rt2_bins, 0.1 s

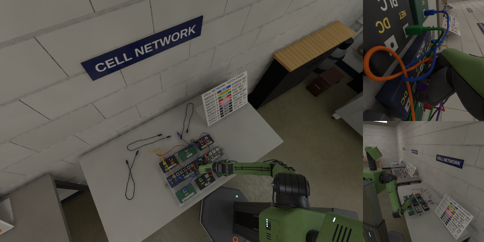R 407 -299 914, 52 -54 -67, 75 66 4, 10, tips 16 29 125, 15 65 126, 6 44 73, -10 40 66. Base. Camera 503 -42 2116, 5 -42 -91, -99 -17 2

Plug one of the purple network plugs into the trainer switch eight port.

0 126 130 131 128 128 128 227 128 128 128 128 128 128 128 128 128 128 128 128 128 128 128
